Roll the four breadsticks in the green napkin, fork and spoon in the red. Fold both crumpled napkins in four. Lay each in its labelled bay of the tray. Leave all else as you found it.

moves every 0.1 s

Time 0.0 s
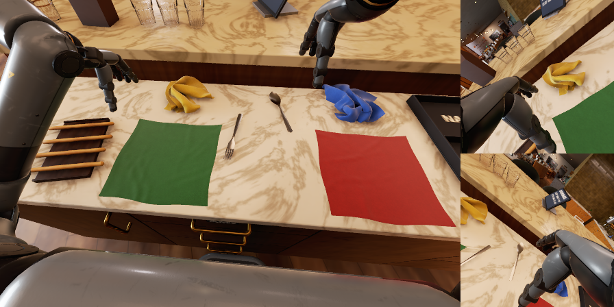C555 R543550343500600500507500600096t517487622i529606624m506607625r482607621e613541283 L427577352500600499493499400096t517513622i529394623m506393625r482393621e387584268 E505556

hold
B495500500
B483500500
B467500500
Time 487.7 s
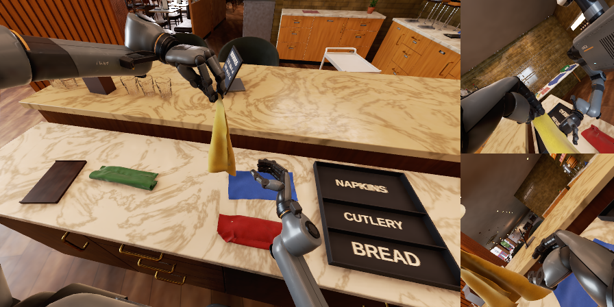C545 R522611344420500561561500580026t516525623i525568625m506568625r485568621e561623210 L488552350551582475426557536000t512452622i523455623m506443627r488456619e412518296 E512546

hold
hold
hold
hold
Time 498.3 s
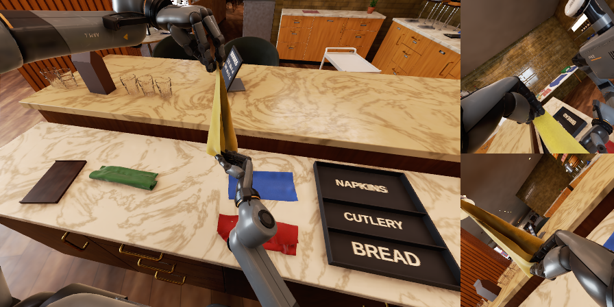C545 R493598344421500561561500579000t516538625i524553625m506550626r487548621e553624220 L488535350551583475426556536000t512452622i523455623m506443627r488456619e413516296 E512546

hold
R501500501t505532485
hold
R501500500m500489494
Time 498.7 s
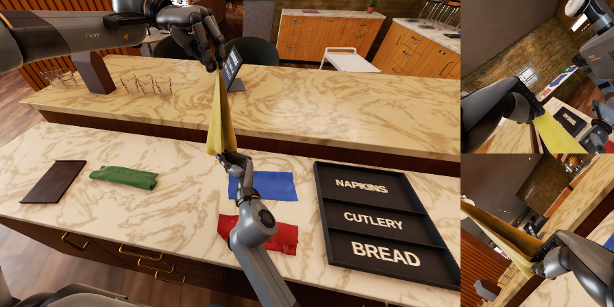C545 R493598344421500561561500579000t516540624i524553625m506550626r487548621e553624220 L488535350551583475426556536000t512452622i523455623m506443627r488456619e413516296 E512546

R501500500
hold
R501499500
R501499500
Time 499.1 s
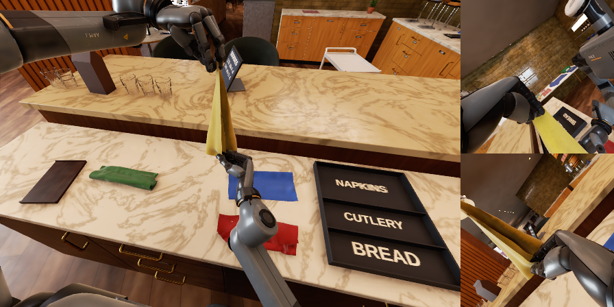C545 R494598344421500561561500579000t516540624i524553625m506550626r487548621e553624220 L488535350551583475426556536000t512452622i523455623m506443627r488456619e413516296 E512546

hold
R501500500
hold
R501500500
hold
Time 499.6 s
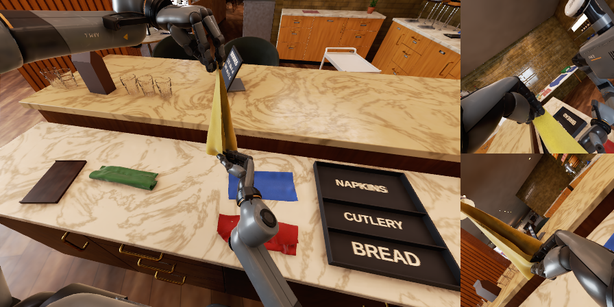C545 R494598345421500561561500579000t516540624i524553625m506550626r487548621e553624220 L488535350551583475426556536000t512452622i523455623m506443627r488456619e413516296 E512546

hold
hold
hold
hold
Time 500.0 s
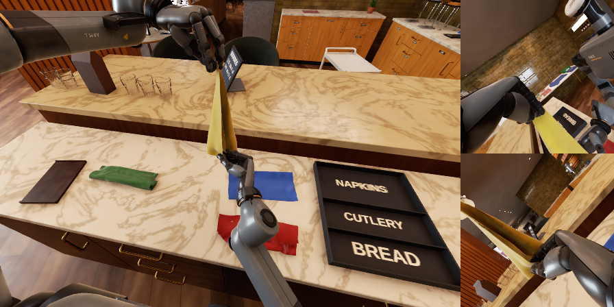C545 R494598345421500561561500579000t516540624i524553625m506550626r487548621e553624220 L488535350551583475426556536000t512452622i523455623m506443627r488456619e413516296 E512546

hold
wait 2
R500499500 L497500500500498500500
R499499500499500500500 L494501500500494500500
R498498500498500499500 L490502500500490500500e483495486
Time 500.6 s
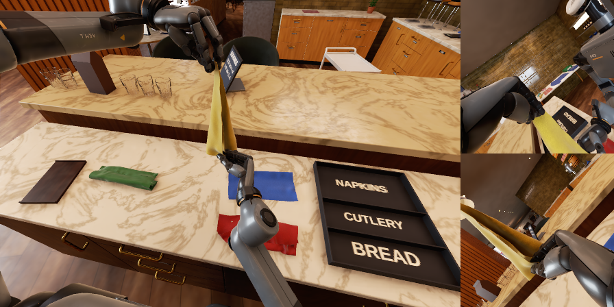C545 R494598345421500561561500579000t515540624i524553625m506550626r487548621e554624220 L487535350552583477424556533000t512452622i523455623m506443627r488456619e410516294 E512546

R498498500498499498500 L487503500501488500500e480493482
R497498500498499498500 L485504500501486501500e478494479
R497498500498499497500 L484505500500485501500e477497477
R498497499498499496500 L484505501500485501500e478499476
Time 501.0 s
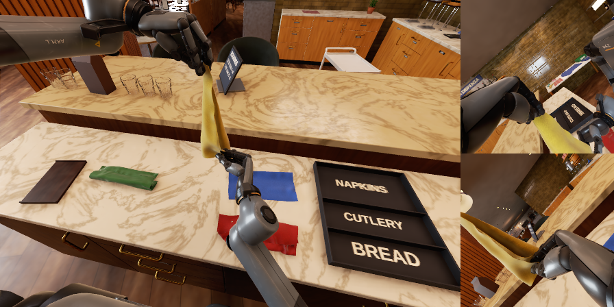C545 R493597345420504560560501580000t515540624i524553625m506550626r487548621e558624224 L481537351554583488419555518000t512452622i523455623m506443627r488456619e401514285 E512546

R498497499497499496500 L484506501500485501500e479501477
R498498500497499495500e516498515 L484507500500485501500e478504477
R497497500498498495500 L483507500500486501500
R497497499498498494500e516497516 L483508500500486501500
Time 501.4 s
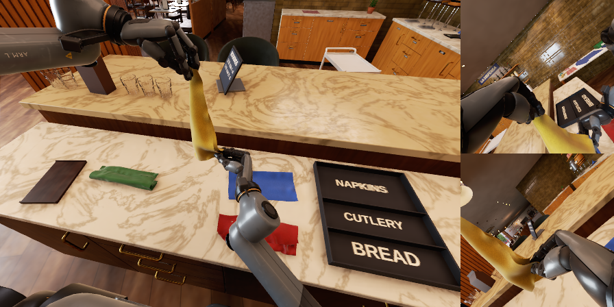C545 R492596345419512558558499581000t515540624i524553625m506550626r487548621e564624230 L474540352554584500416554499000t512452622i523455623m506443627r488456619e392516275 E512546

R498497499497498494500 L483509500501486501500
R497497500497498493500 L483509500501487501500
R497497500498498493500 L483508500500488501500
R497496499498498493500 L483509500500488501500
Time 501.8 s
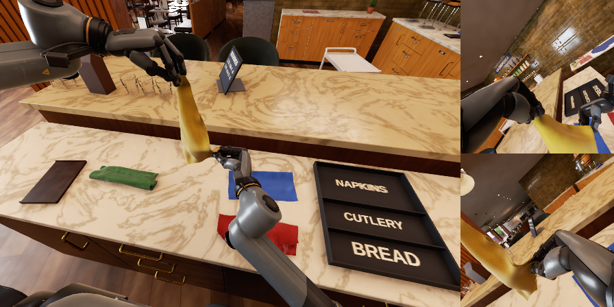C545 R491595344420522555556497583000t515540624i524553625m506550626r487548621e569622236 L467544352552585511417553482000t512451622i523455623m506443627r488456619e384523267 E512546

R498497499498497493500 L483510500500489501500
R498497499498496492500 L483510500500489502500
R497497499498496490500 L482511500499489502500
R497495499498496489500e513491522 L481512500499489502500
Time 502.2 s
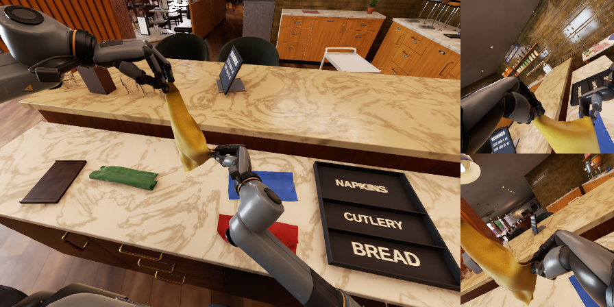C545 R490594344420533550551492586000t515540624i524553625m506550626r487548621e573620243 L459549352547586519420551468000t512451622i523455623m506443627r488456619e379531260 E512546

R497495499497495488500 L480513499500490502500
R497496499497494487500 L480514499499490501500
R496496499497493487500 L480516499499491501500
R496495498496494486500 L480516499499491502500
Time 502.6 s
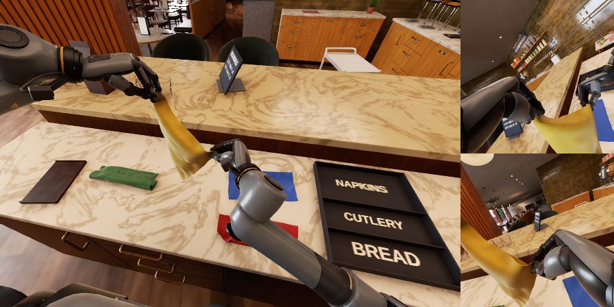C545 R488593343424550542542487590000t515540624i524553625m506550625r487548621e578615253 L450555352542587525425549456000t512451622i523455623m506443627r488456619e376539253 E512546

R497495498496494485500 L481516499499491502500
R497495498497494485500e506483527 L482516499499491502500
R496495499497494485500e504483527 L482517499498491502500
R496496499497495485500e500484526 L483517498498491502500e498512486
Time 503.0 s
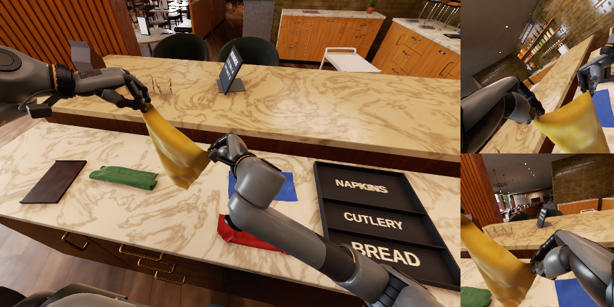C545 R487591342434567533530483594000t515540624i524553625m506550625r487548621e580609264 L441563351536589529430546445000t513451622i523455623m506443627r488456619e374543246 E512546

R496496498498496485500e497484524 L484517498499492502500e498513487
R496497498498497485500 L485517498499492502500e499511488
R496497498498498485500 L487517498498492502500e498510488
R496497498499498486500 L488516498498492502500e499507489
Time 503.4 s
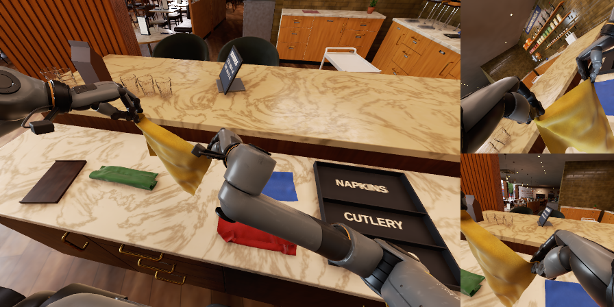C545 R486591341449581528522480596000t515540624i524553625m506550625r487548621e578602274 L435570351530590531437543436000t513451622i523455623m506443627r488456619e374548241 E512546

R496497498500498486500 L489516498499492502500e499507489
R497498498500499486500 L490517498498492502500e500508491
R497497498500499486500 L490516498498492501500
R496498498500498486500e494479519 L490516498498493501500
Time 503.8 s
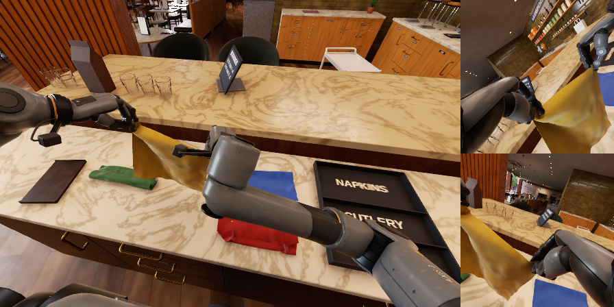C545 R485589340467590528515476596000t515541624i524553625m506550625r487548621e574596282 L430577350524592532444540427000t513451622i523455623m506443627r488456619e374550237 E512546

R496498499500498486500e495476518 L491517497498493502500e501503492
R497499499500499486500 L492518497498493502500e501508494
R497499498501499486500 L492517498498493501500
R497498498501499487500 L493517497498494501500e501503495
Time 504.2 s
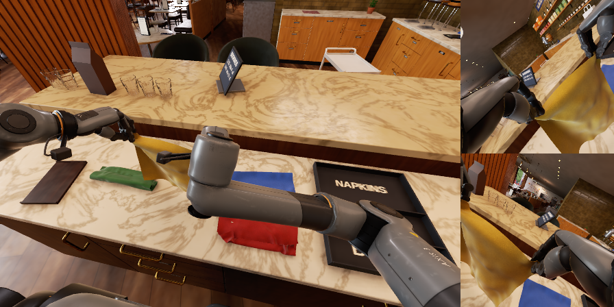C545 R484590340486595528508473596000t515541624i524553625m506550625r487548621e570589288 L426586349519593531451537421000t513451622i523455623m506443627r488456619e374554234 E512546

R497499498501499488500 L494516497498494502500e501507496
R498499498501499490500 L496511498499495501500e501503498
R499500499501500493500 L497507499499497501500
R500500500500500497500 L498504499
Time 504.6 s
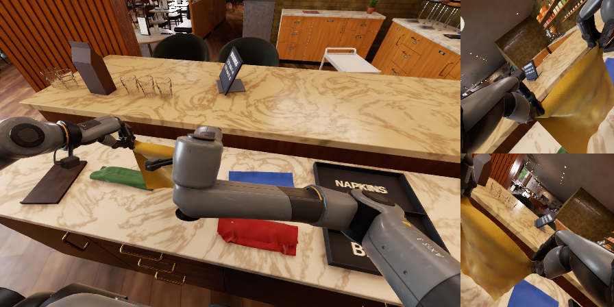C545 R483590339499596529503471596000t515541624i524553625m506550625r487548621e567584291 L425591348516594531456535417000t513451622i523455623m506443627r488456619e375555232 E512546

R501500500
hold
R501499500500500500500
hold
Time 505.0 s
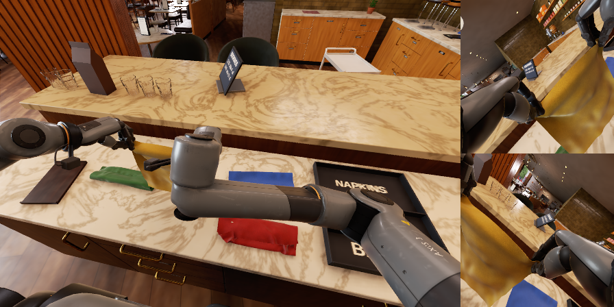C545 R483590339501596529503471596000t515541624i524553625m506550625r487548621e566584292 L424592347516594530456534417000t513451622i523455623m506443627r488456619e375555232 E512546

hold
hold
hold
hold
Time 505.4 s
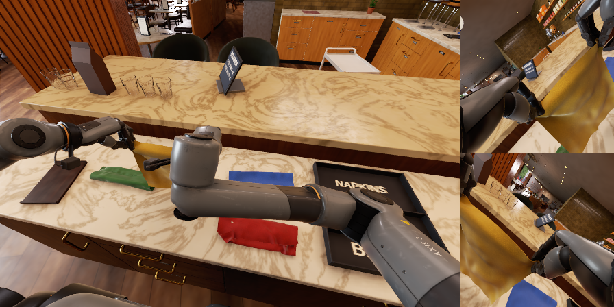C545 R483590339501596529503471596000t515541624i524553625m506550625r487548621e566584292 L424592347516594530456534417000t513451622i523455623m506443627r488456619e375555232 E512546

hold
hold
hold
hold
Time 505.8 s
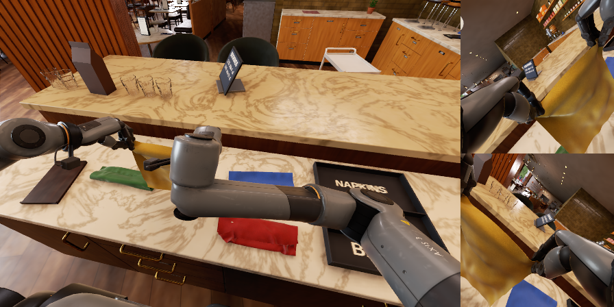C545 R483590339501596529503471596000t515541624i524553625m506550625r487548621e566584292 L424592347516594530456534417000t513451622i523455623m506443627r488456619e375555232 E512546

hold
hold
hold
hold
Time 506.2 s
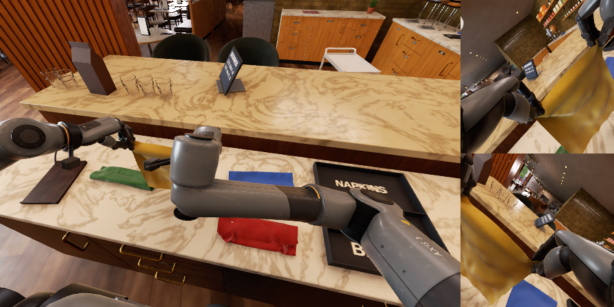C545 R483590339501596529503471596000t515541624i524553625m506550625r487548621e566584292 L424592347516594530456534417000t513451622i523455623m506443627r488456619e375555232 E512546

hold
hold
hold
hold
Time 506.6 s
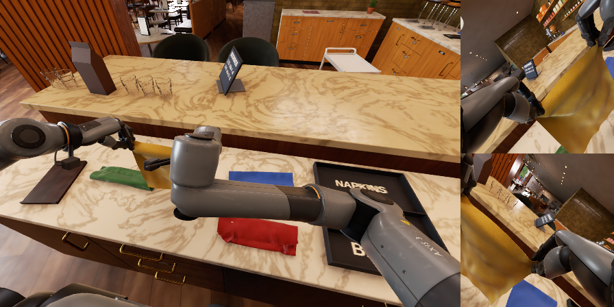C545 R483590339501596529503471596000t515541624i524553625m506550625r487548621e566584292 L424592347516594530456534417000t513451622i523455623m506443627r488456619e375555232 E512546

hold
hold
hold
hold
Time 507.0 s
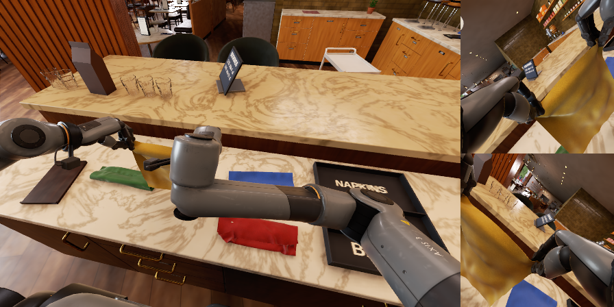C545 R483590339501596529503471596000t515541624i524553625m506550625r487548621e566584292 L424592347516594530456534417000t513451622i523455623m506443627r488456619e375555232 E512546

hold
hold
hold
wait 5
R503500498500499500500 L500499494500499500500e501505494
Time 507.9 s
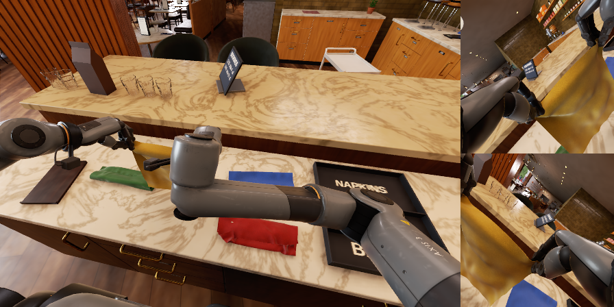C545 R483590339501596529503471596000t515541624i524553625m506550625r487548621e566584292 L424592347516594530456534417000t513451622i523455623m506443627r488456619e375555232 E512546

R505500496500498500500 L501499486499497501500e502512485
R507500495500497500500 L502500478499496501500e505518478
R508499494500497501500 L503499473499495501500e508521474
R509500493500496501500 L503500472498494501500e510521475
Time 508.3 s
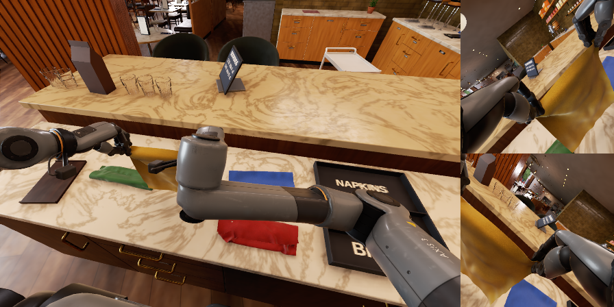C545 R485589337500596529499471596000t515541624i524553625m506550625r487548621e569585291 L425591339513594530461533414000t513451622i523455623m506443627r488456619e377561223 E512546

R509501495500496500500 L503501474498493501500e511518477
R507501497500497500500 L502501480498494501500e511521482
R506502499500498500500 L500501485498495501500e521555491
R504502500500498500500 L500502489498495501500e532577503
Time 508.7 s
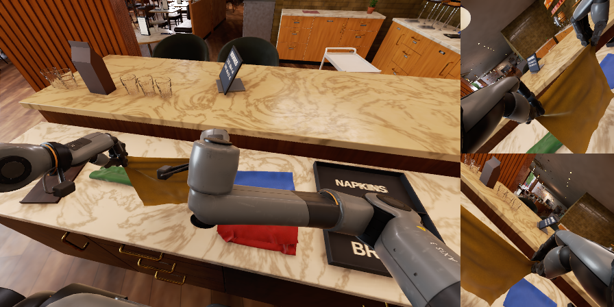C545 R487590336498596529494471595000t515541624i524553625m506550625r487548621e574586290 L426592330510595529468531410000t513451622i523455623m506443627r488456619e383575216 E511546

R504502500 L500502493499494501500e536571511
R504504502 L500504498499494501500e531552514
R503507506 L500506504499494501500e526539516
R503510512 L500510511499494501500e521529518
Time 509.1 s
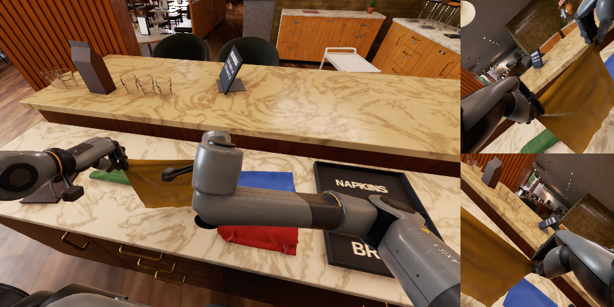C545 R488591337498596529493471595000t515541624i524553625m506550625r487548621e575586289 L427593329507595529476530408000t513451622i523455623m506443627r488456619e397600221 E512546

R502514517 L499514516499494500500e518524518
R502516519 L498516519499495500500e518521518
R502517520 L499516519500497501500e519520517
R502516519 L499516518500498501500e520518516
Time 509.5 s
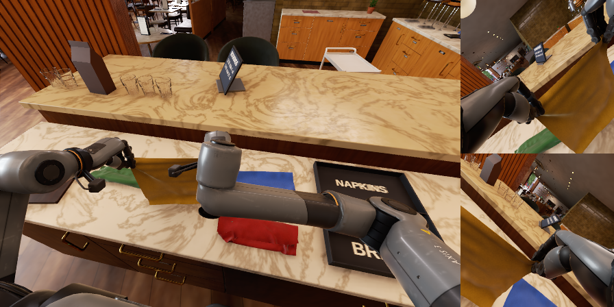C545 R488598344498596529493471595000t515541624i524553625m506550625r487548621e576586288 L427600337506596529482529406000t513451622i523455623m506443628r488456619e405609229 E512546

R502515517 L499515516e521517515
R502514516 L498514515e522515514
R502515516 L498514515e522514513
R502515516 L498515515e522513513
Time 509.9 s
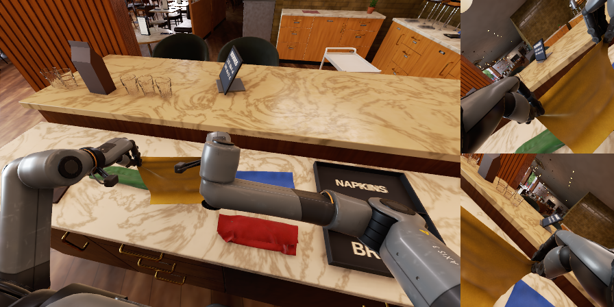C545 R488604351498596529493471595000t515541624i524553625m506550625r487548621e576587288 L427606344506596529483529406000t513451622i523455623m506443628r488456619e414616235 E512546

R502515516 L499515516e517509511
R502515516 L499514516
R502515516 L498515515
R502515516 L498515515
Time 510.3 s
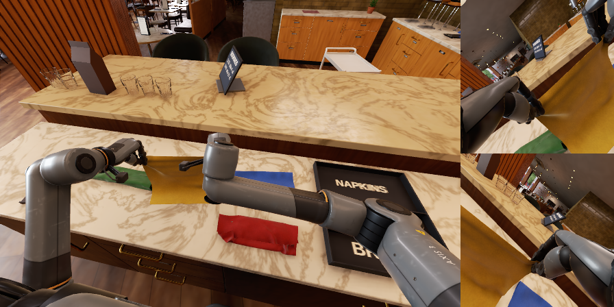C545 R488611358498596529493471595000t515541624i524553625m506550625r487548621e574588288 L427613350506596529483529406000t513451622i523455623m506443628r488456619e419619239 E512546

R502515516 L498515515
R502516516 L498515515
R502516515 L498515515
R502516515 L498515515
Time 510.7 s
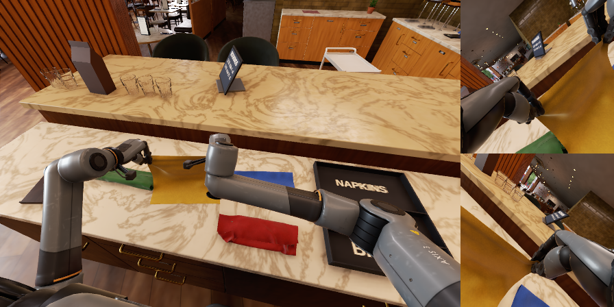C545 R488617364498596529493471595000t515541624i524553625m506550625r487548621e572588288 L427619357506596529483529406000t513451622i523455623m506443628r488456619e420619243 E512546

R502516516 L498515515
R502516516 L498515515
R502516515e496499502 L497515515
R502515515 L498515514
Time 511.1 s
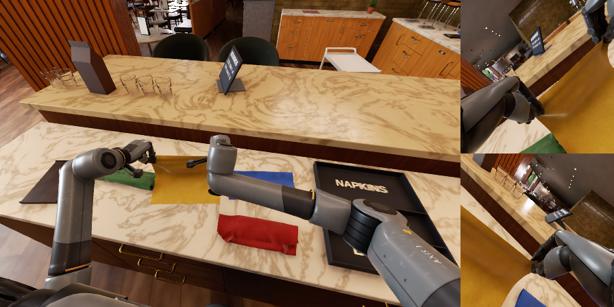C545 R488624371498596529493471595000t515541624i524553625m506550625r487548621e570589288 L427626364506596529483529406000t513451622i523455623m506443628r488456619e422620247 E512546

R502514514 L498514513
R502512511 L498511510
R502509508 L498508508
R502505505 L498505504
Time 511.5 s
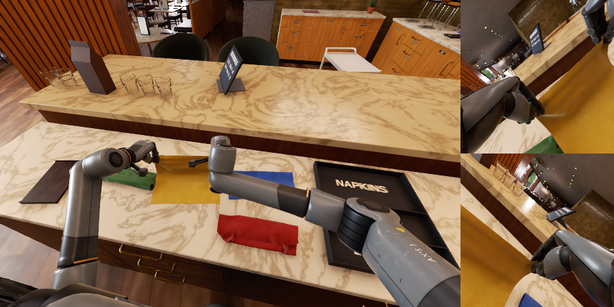C545 R488629376498596529493471595000t515541624i524553625m506550625r487548621e567589289 L427631368505596529483529406000t513451622i523455623m506443628r488456619e423620250 E512546

hold
L498499500
hold
hold
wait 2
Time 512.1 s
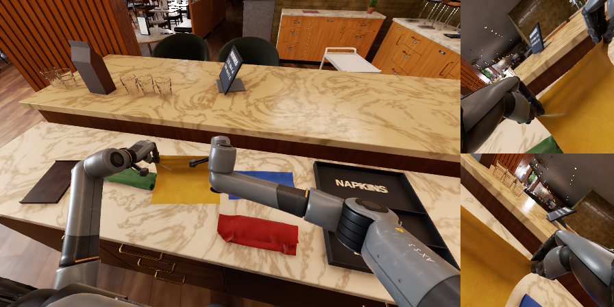C545 R487629376498596529493471595000t515541624i524553625m506550625r487548621e566589289 L427631369505596529483529406000t513451622i523455623m506443628r488456619e423620250 E512546

R502500497501500500500 L498500498501499500500
R500501493502500500500 L498500495502497500500
R499502488504501500500 L498501492504495500500
R499503484505502500500 L499503490505494500500
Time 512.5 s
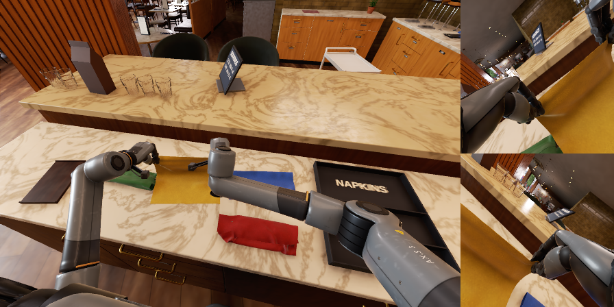C545 R487629373498595532494468594000t515541624i524553625m506550625r487548621e567590287 L427631367505595532487532406000t513451622i523455623m506443627r488456619e425621246 E512546

R498504481506502501500 L499504488506495500500
R498506481507502501500 L499505486507496500500
R498508480507501500500e505509492 L499508484508497500500
R499510480507501500500e505508492 L499510483508497499500
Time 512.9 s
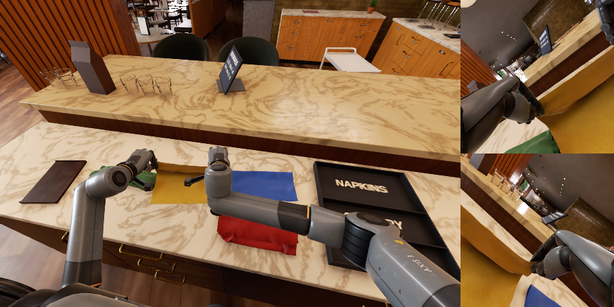C545 R486632366498591541496459591000t515541624i524553625m506550625r487548621e569595284 L427634362502591542493542409000t513451622i523455623m506443627r488456619e430622236 E512546

R500511482508501500500 L499511482508498499500
R500513482509501500500 L499512482508498500500e500493469
R500513482509501501500 L499514483508498500500
R500514483508500501500 L499514484508499500500e486488472
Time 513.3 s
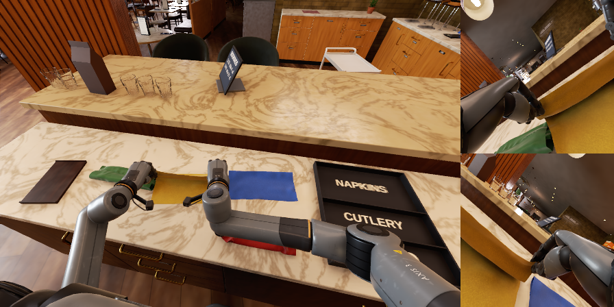C545 R486637358498585553498447585000t515541624i524553625m506550625r487548621e571600279 L426639355501585552496552415000t513451622i523455623m506443627r488456619e431619223 E512546

R500515484507500500500 L500515485508499499500e478486475
R500515485507500500500 L500515486508498499500e472483479
R500516486506500500500 L500516487507498500500
R500516487506500500500 L500516488506498500500
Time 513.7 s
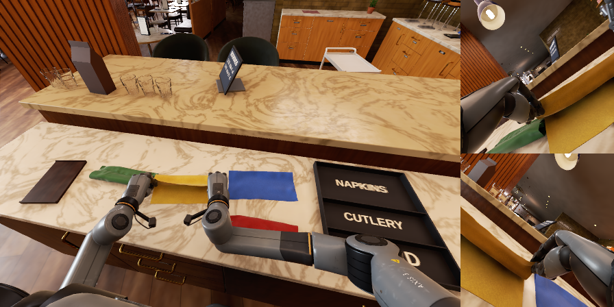C545 R486643352498579561498439579000t515541624i524553625m506549625r487548621e571603276 L427645349500579562498562421000t513451622i523455623m506443627r488456619e420612214 E512546

R500516488506500500500 L499517489506498500500
R500515489505500500500 L498516490505498500500
R500512492504500500500 L499512493504499500500
R501508495 L500507495503499500500
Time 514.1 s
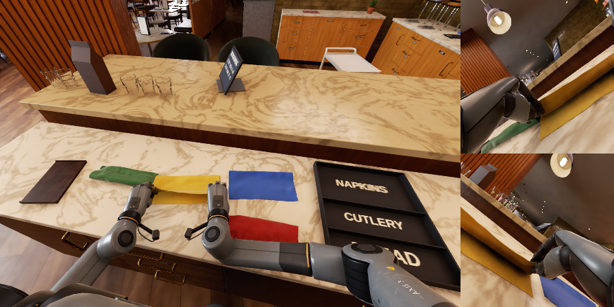C545 R486649348498574567498433574000t515541624i524553625m506549625r487548621e570606273 L426651345499574567501567426000t513451622i523455623m506443627r488456619e404603215 E512546

R501504497501500500500 L501503498
L500501499
hold
hold
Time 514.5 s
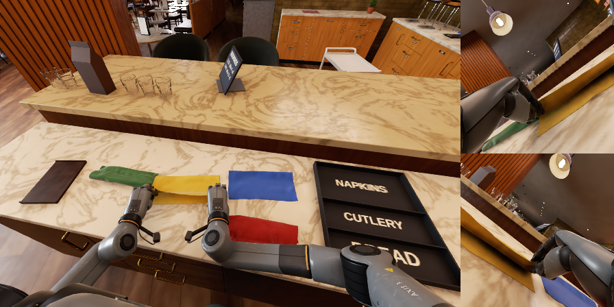C545 R486650347498573568498432573000t515541624i524553625m506549625r487548621e570606272 L426652344498573568501568427000t513451622i523455623m506443627r488456619e402602215 E511546

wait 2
R501500500
hold
L500500500
hold
L500501499501500500500
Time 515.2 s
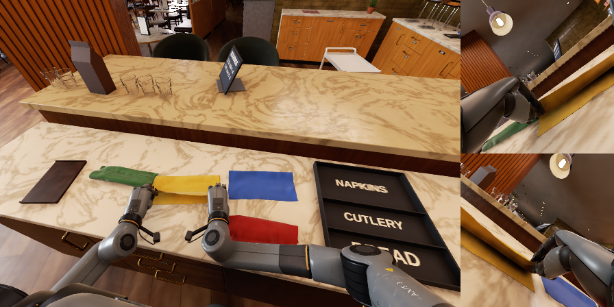C545 R486650347498573568498432573000t515541624i524553625m506549625r487548621e570606272 L426652344498573568501568427000t513451622i523455623m506443627r488456619e403602215 E512546

R501501499501500500500 L500502498503500500500
R501502498502500500500 L500502497504500500500
R500503497503500500500 L500503496505500500500
R500502497503500500500 L499503495505500500500
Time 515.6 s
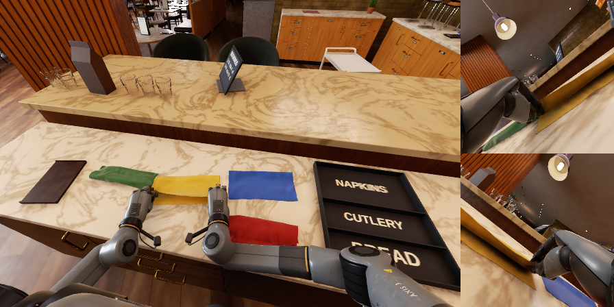C545 R486651346498571570498430571000t515541624i524553625m506549625r487548621e569607272 L426653342498569573501573431000t513451622i523455623m506443627r488456619e400600216 E512546

R500502497502500500500 L500503495504500500500
L500502497503500500500
R500501499501500500500
L500500500
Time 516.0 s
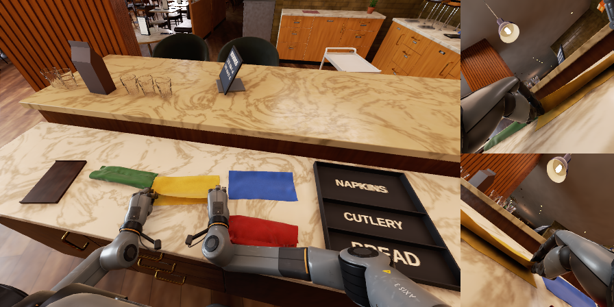C545 R486652346498570572499428570000t515541624i524553625m506549625r487548621e569607271 L426654342498566575501575434000t513451622i523455623m506443627r488456619e399599217 E512546

hold
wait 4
Rt505526488i499485493m500492495r500502500 Lt507481490i499509495m500513493r500498500
Rt503511495i500496497m500501498r499507500 Lt505496497i500496500m500505495r499492501
R501499500t502496499i501506499m500511500r499510500 Lt503512501i501486502m500497498r499489501
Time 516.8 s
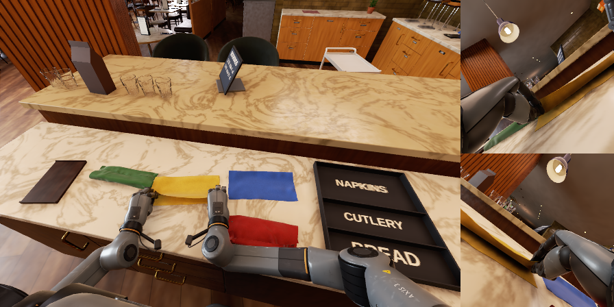C545 R486652346498570572499428570000t516541623i524554625m506552625r487552621e569607271 L426654342498566575501575434000t513451621i523454622m506441627r487452620e399599217 E512546

Rt501491500i501511500m500511500r499513501e501497503 Lt502517502i501488501m500495498r499485502
Rt501489501i501508500m500511500r499508500 Lt502519503i501489502m500496498r499489501
Rt500492501m500505500r500505500 Lt504517503i501487503r499492501
Rt500497500i500501500m500501500 Lt503505501m500499499
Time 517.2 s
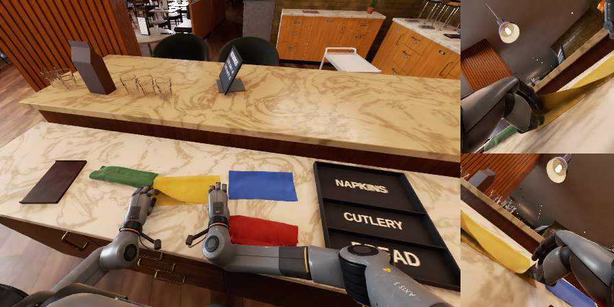C545 R486652346498570572499428570015t517531624i525563625m506563625r486562621e569607272 L426654342498566575501575434010t515467623i524442624m506437624r486439621e399599217 E512546

Ri500499500 L500501499m500501500
Lt502503501
Lt501504501
hold
R500499501 L501500500
Lt500505501
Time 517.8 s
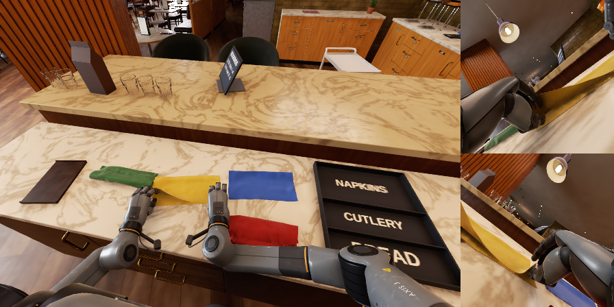C545 R486651346498570572499428570015t517531623i525562625m506562625r486562621e569607272 L426653342498566575501575434013t518467623i525438625m506438624r486438621e399599217 E512546

hold
R500499500
L500500500t499505501
hold
hold
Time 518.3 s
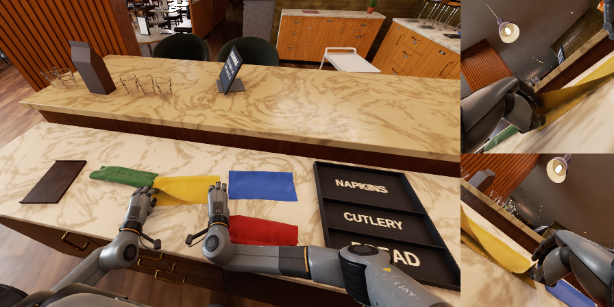C545 R486651346498570572499428570015t517531623i525562625m506562625r486562621e569606272 L426653342498566575501575434014t517468623i525438625m506438624r486438621e399599217 E512546

Lt499505501
R500499500
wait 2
L500501499t499504502
R500500497 L500501496
